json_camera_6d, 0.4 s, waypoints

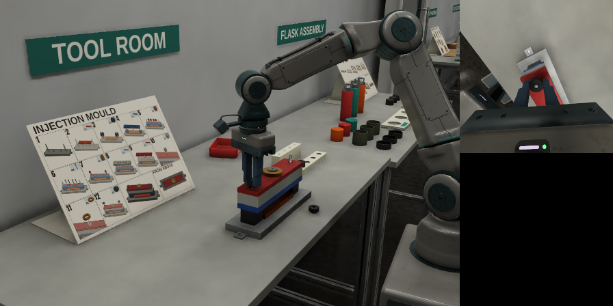R 54 63 1170, 1 95 31, -59 -24 77, 25. Base. Camera 566, 0 -95 -32
{"arm": {"position": [0.054, 0.063, 1.170], "rotation": [-0.807, 0.185, -0.560, -0.590, -0.245, 0.769], "gripper": 0.025}, "base": [0.000, 0.000, 0.000]}

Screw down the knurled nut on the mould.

{"arm": {"position": [0.052, 0.064, 1.170], "rotation": [-0.943, -0.103, 0.317, 0.333, -0.291, 0.897], "gripper": 0.022}, "base": [0.000, 0.000, 0.000]}
